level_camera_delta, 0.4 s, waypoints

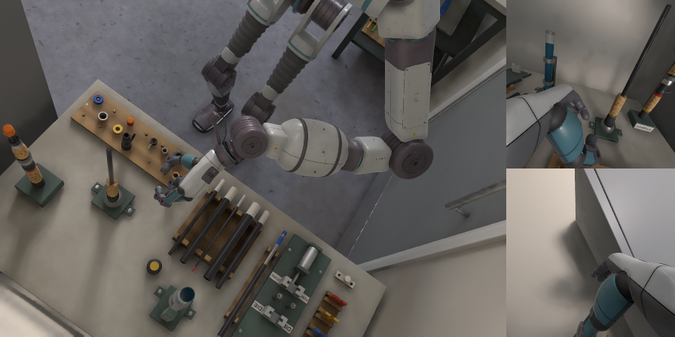R -150 474 576, 21 43 -88, -91 -25 -34, 119, tips 21 -14 152, 30 130 154, 6 130 155. L 48 1124 364, -72 69 12, 20 3 98, 20, tips 24 -30 133, 25 -86 135, 9 -55 93. Camera 1957, 23 91 34, 97 -25 0

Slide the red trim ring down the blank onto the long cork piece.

R500500500500500500500t500500500 L593547568498493492501t500501500i500500500m500500500
